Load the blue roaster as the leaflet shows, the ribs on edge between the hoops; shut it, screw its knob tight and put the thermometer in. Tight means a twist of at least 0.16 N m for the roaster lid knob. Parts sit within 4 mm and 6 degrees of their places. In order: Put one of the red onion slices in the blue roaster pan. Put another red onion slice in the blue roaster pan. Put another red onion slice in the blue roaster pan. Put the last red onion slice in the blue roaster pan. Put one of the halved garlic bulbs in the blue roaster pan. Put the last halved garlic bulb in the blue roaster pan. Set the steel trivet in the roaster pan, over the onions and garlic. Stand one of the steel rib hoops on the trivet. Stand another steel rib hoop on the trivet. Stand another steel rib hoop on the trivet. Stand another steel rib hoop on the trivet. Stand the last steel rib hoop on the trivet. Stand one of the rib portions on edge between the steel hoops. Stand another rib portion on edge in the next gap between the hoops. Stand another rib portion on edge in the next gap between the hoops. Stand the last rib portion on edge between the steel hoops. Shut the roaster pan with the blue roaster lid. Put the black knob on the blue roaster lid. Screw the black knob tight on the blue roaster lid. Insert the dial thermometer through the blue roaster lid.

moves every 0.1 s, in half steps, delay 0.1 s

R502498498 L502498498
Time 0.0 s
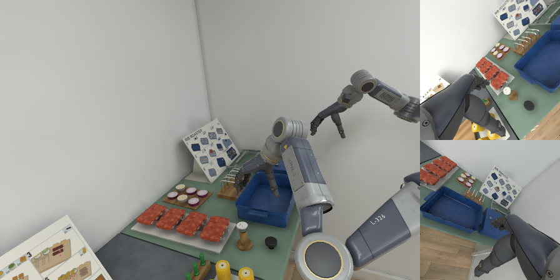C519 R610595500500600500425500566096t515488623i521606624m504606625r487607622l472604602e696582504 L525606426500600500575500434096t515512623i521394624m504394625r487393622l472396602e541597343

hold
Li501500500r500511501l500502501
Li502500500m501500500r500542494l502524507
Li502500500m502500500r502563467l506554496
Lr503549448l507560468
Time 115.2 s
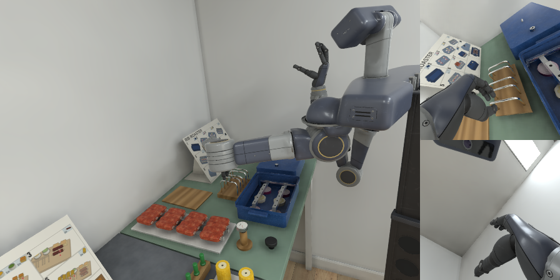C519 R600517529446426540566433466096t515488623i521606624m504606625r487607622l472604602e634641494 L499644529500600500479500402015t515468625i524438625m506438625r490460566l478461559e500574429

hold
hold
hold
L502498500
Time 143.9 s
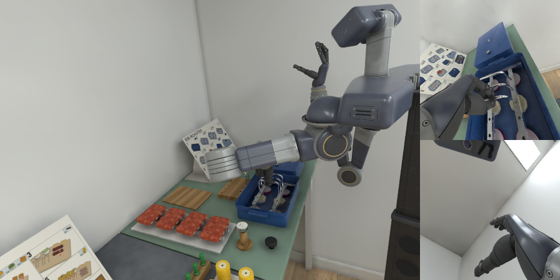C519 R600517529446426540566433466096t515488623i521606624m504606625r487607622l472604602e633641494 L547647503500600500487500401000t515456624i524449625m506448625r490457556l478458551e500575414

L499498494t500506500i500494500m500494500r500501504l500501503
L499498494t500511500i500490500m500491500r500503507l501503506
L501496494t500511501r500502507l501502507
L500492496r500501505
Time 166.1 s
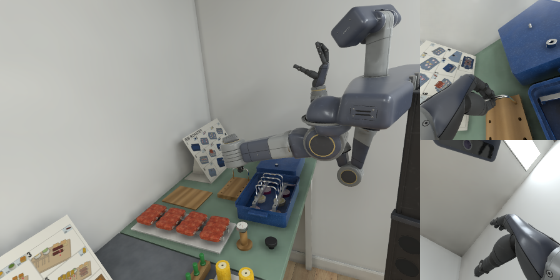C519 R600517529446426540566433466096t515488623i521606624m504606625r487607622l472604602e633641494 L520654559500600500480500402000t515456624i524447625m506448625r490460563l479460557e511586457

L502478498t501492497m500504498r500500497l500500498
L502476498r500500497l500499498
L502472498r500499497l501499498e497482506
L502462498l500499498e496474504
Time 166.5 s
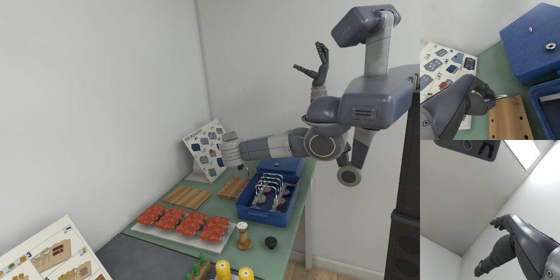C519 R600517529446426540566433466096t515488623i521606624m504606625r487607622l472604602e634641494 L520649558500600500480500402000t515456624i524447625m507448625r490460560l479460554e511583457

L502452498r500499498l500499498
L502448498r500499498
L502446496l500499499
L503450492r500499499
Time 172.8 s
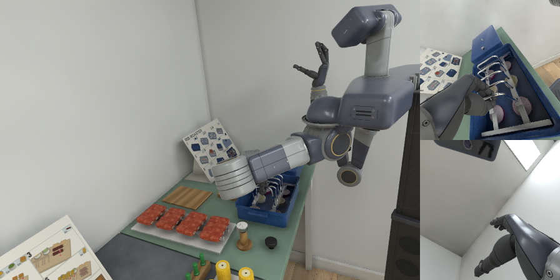C519 R600517529446426540566433466096t515488623i521606624m504606625r487607622l472604602e633641494 L537647488500600500472500404000t515456624i523447625m506448625r490459559l479459554e506574392

Lr500500501
Lm500501499
L502496500t500499500i500499500m500499500r500500502l501500502
L500494500t500506500i500495500m501495500r500501504
L500492502t500510500i500493500m501492500r500501505l500500502
L500492502t500510500r500501503l500500502
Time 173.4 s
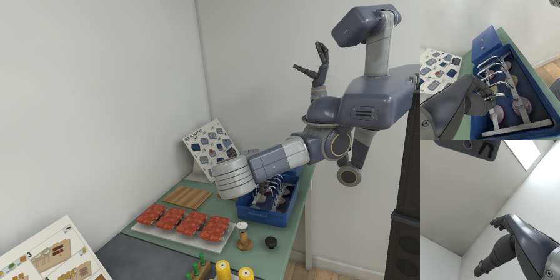C519 R600517529446426540566433466096t515488623i521606624m504606625r487607622l472604602e633641494 L537646488500600500472500404000t515459624i523444625m506445625r490459563l479460556e506574392

L500492502r500500502
L500492500l500500502
L500496500r500500501
hold
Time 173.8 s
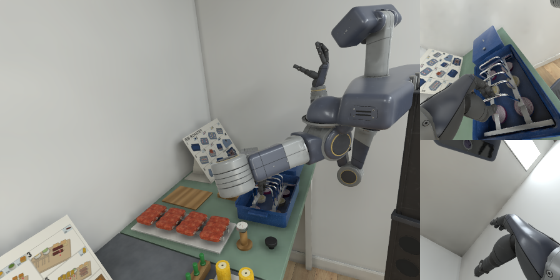C519 R600517529446426540566433466096t515488623i521606624m504606625r487607622l472604602e633641494 L536645488500600500472500404012t515467624i523440625m507440625r490460566l478460558e506573392

Ll501501501
hold
hold
Lt500496500i500504500m500504500
hold
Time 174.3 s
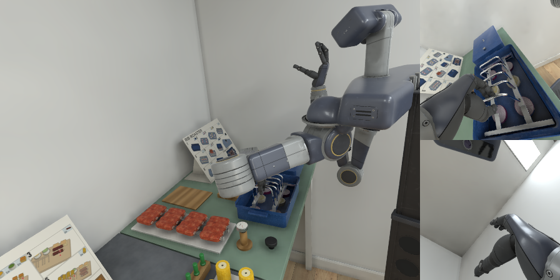C519 R600517529446426540566433466096t515488623i521606624m504606625r487607622l472604602e633641494 L536645488500600500472500404011t515466624i523441625m507440625r490460566l479461560e506573392

Li500505500m500504500
Lt500497500i500505500m500504500
Lt500497500i500505500m500504500
Lt500497500i500504500m500505500
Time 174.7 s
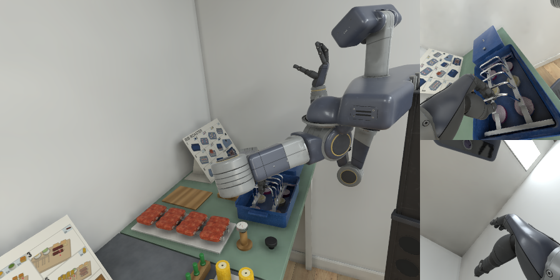C519 R600517529446426540566433466096t515488623i521606624m504606625r487607622l472604602e633641494 L536645488500600500472500404000t515462624i524447626m507446625r490460566l479461560e506573392

Lt500497500
Lt500497500
Lt500499500i500501500
Lt500496499i499503499m499503499r500500499l500500499
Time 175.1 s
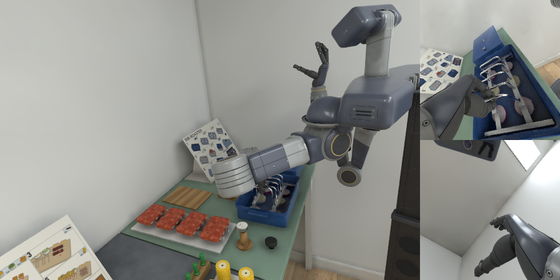C519 R600517529446426540566433466096t515488623i521606624m504606625r487607622l472604602e633641494 L536645488500600500472500404000t515460624i524449626m507449625r490460566l479461560e506573392

Lt500492497i499505498m499505498r500500497l500500497
Li499505498l501500497
Lt500497499i500502499m500501499r500500497l501499497
Lr500500497l501499498
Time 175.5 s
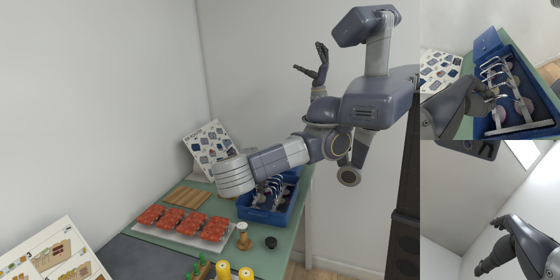C519 R600517529446426540566433466096t515488623i521606624m504606625r487607622l472604602e633641494 L536645488500600500472500404000t515459624i524450625m506450625r490460563l479461556e506573392

L504498500l500499498
L506496503r500499498
L510492503
L512490499
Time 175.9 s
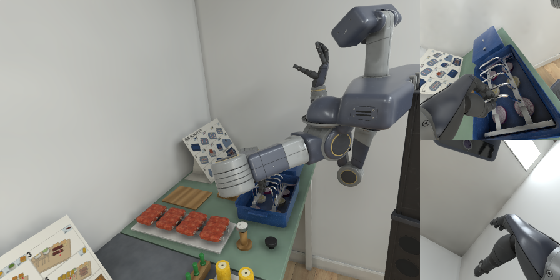C519 R600517529446426540566433466096t515488623i521606624m504606625r487607622l472604602e633641494 L537644489501600500472500404000t515459624i524450625m506450625r490459560l479460554e506573392

L510490497t501495498i499503499m500503499
L511490495t501492498i499504499m499504499r500499499l500500499
L511488495i498505499r500499498l500499498e500490500
L508482497r500499497e500486502
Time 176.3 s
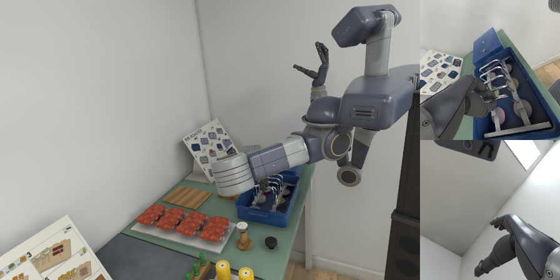C519 R600517529446426540566433466096t515488623i521606624m504606625r487607622l472604602e633641494 L539642488500600500472500404000t515459624i524450626m506451625r490458559l478459553e506571392

L506476497500498500500t501492497m500504498l500499498e500482496
L505470492t501491497i499505498m500504498r500499498
L502468482500494500500
L501468468500488500500
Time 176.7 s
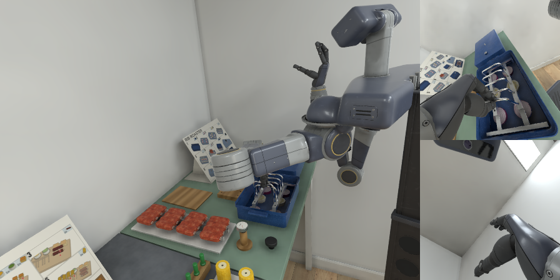C519 R600517529446426540566433466096t515488623i521606624m504606625r487607622l472604602e633641494 L539636486500600500474500403000t514459624i523452625m506451625r490457557l478458551e507567389

L502470464500488500500
L502476466500488500500m500504498
L500484478500492500500t502490497r499499499
L501492492
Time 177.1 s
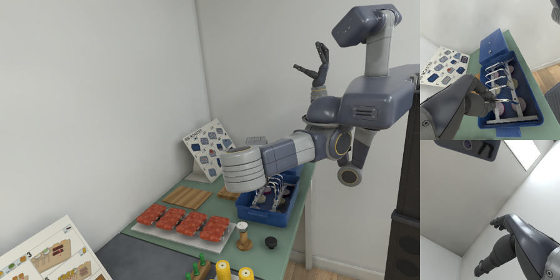C519 R600517529446426540566433466096t515488623i521606624m504606625r487607622l472604602e633641494 L539631479500600501483501402000t514460625i524452625m506452625r490457556l478458551e512563380

hold
L504500500
hold
L504498498
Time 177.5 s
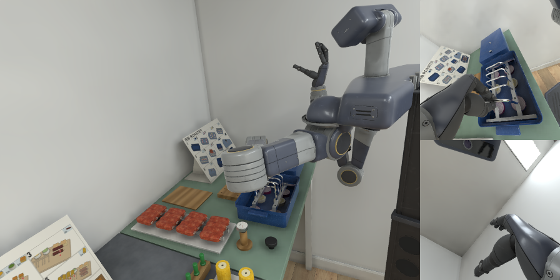C519 R600517529446426540566433466096t515488623i521606624m504606625r487607622l472604602e633641494 L539631479500600500483500402000t514460625i523452625m506452625r489457556l478458551e512563380

L502502502500498500500
L501508508500496500500
L503516514500494500500
L502524520500492502500
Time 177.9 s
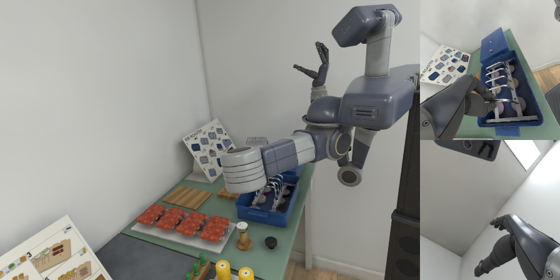C519 R600517529446426540566433466096t515488623i521606624m504606625r487607622l472604602e633641494 L539633480501600500485500401000t514460625i523452625m506452625r489457556l478458551e511565382

L502526522500492502500
L502526520500492500500e487526531
L502522516500492500500e490526523
L503518510t503489496e494524516
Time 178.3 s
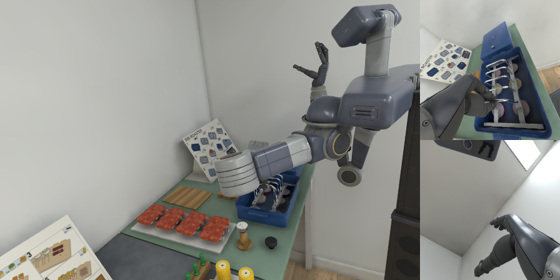C519 R600517529446426540566433466096t515488623i521606624m504606625r487607622l472604602e633641494 L539639485501600500492500400000t514460625i523452625m506452625r489457556l478458551e508571388

L504510504e497514506
Le500506502
hold
hold
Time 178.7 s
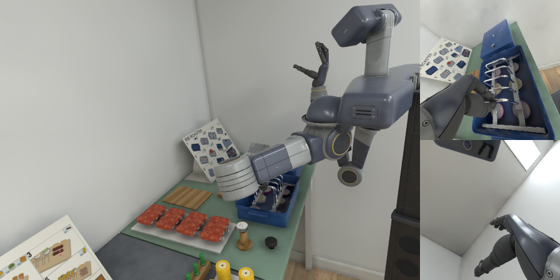C519 R600517529446426540566433466096t515488623i521606624m504606625r487607622l472604602e634641494 L539640486500600500492500400000t515460624i524452625m506452625r489457556l478458551e507573389

L502504500
L502510500
L504512498
L502512498
